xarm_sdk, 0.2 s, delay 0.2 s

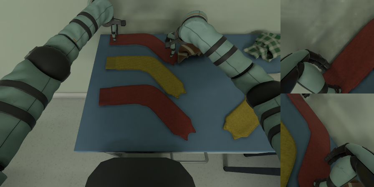R 652 -137 837, 0 0 -100, 98 21 -1, 45, tips 13 11 104, 18 68 106, 3 69 105. L 770 128 832, -1 0 -100, -100 0 1, 44, tips 13 -11 105, 18 -68 105, 4 -68 105. Base. Head 0 48. Camera 185 -1 1266, 48 0 -87, 0 -100 0
right.set_servo_cartesian([652.4, -136.9, 837.3, -179.7, 0.2, 101.9])
right.set_gripper_position(470)
right.move_thumb(12.7, 11.0, 104.5)
right.move_index(17.7, 68.0, 105.6)
right.move_middle(3.5, 68.5, 105.4)
left.set_servo_cartesian([769.7, 128.5, 831.9, 179.5, -0.2, -90.1])
left.set_gripper_position(469)
left.move_thumb(12.8, -10.7, 104.7)
left.move_index(17.7, -68.0, 105.3)
left.move_middle(3.5, -67.6, 104.8)
base.move(0.0, 0.0, 0.0)
head.move(0.0, 48.1)

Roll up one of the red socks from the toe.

right.set_servo_cartesian([653.3, -135.5, 837.3, -179.9, 0.2, 101.8])
right.set_gripper_position(472)
right.move_thumb(12.8, 10.8, 104.5)
right.move_middle(3.5, 67.8, 105.3)
left.set_servo_cartesian([772.1, 128.1, 832.0, 180.0, -0.1, -90.0])
left.set_gripper_position(474)
left.move_thumb(12.3, -10.1, 104.1)
left.move_index(17.7, -68.1, 105.3)
left.move_middle(3.5, -67.8, 104.8)
base.move(0.1, 0.0, 0.0)
